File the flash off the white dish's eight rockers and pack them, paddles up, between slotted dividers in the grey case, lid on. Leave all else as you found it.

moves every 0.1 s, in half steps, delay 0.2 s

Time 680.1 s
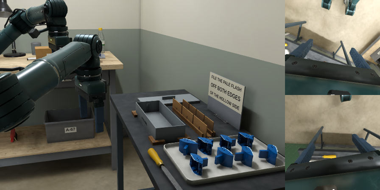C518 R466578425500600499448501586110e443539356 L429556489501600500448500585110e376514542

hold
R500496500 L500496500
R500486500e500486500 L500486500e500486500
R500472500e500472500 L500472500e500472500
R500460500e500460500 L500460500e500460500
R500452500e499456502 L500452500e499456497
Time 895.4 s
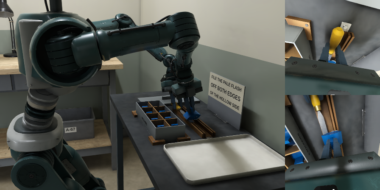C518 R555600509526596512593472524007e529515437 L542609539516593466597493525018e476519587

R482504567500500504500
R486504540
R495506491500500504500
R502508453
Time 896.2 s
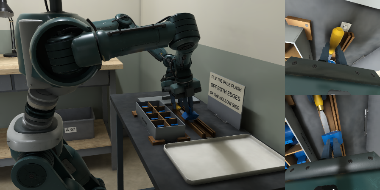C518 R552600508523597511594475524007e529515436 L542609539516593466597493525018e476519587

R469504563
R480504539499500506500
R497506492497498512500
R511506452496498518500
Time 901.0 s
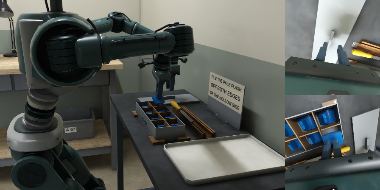C518 R520591530495598519475480595007e527523446 L536597579500600501529501404030e467516594

L500500500500500500500
hold
hold
L500500500
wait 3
R498504499
R496512500
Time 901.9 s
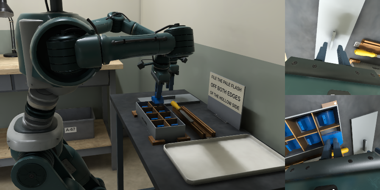C518 R520591530495598519474480595007e527523446 L536597580500600501528501404030e467516595

R493526501
R493538501
R496548500
R498548499
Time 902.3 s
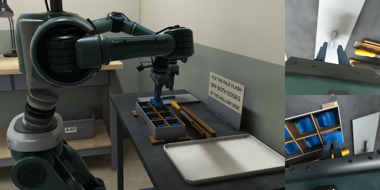C518 R519596530495598519474480595007e527526447 L536597580500600501528501404030e467516595

R500542500
R500534500
R500522500
R500512500
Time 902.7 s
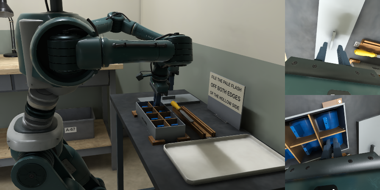C518 R519605530495598519474480595007e527531447 L536597580500600501528501404030e467516595

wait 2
R500500500
hold
R500500500500500500510
R500500500500500500507
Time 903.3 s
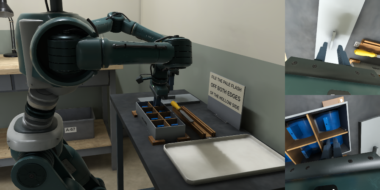C518 R519606530495598519474480595007e527532448 L536597580500600501528501404030e467516595

hold
hold
hold
R501492498
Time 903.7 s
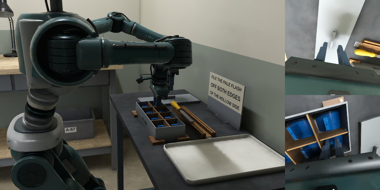C518 R519606530495598519474480595014e527532448 L536597580500600501528501404030e467516595

R501480498
R502464496500502500500
R506454496499506502500
R514450498496520505500
R522458499494534508500
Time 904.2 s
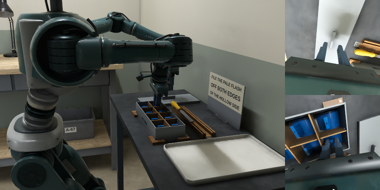C518 R519601530495598519475480595014e527528446 L536597580500600501528501404030e467516595

R531472505492550512500
R538486509491564514500
R543498511492574516500
R546506510493580519500e495500515
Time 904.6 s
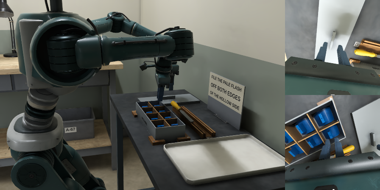C518 R524593530494598517504483599014e527525447 L536597580500600501528501404030e467516595

R546510510497580521500e497504512
R550508512500582520522e498510504
R547508513502580521500
R543508511504576520500
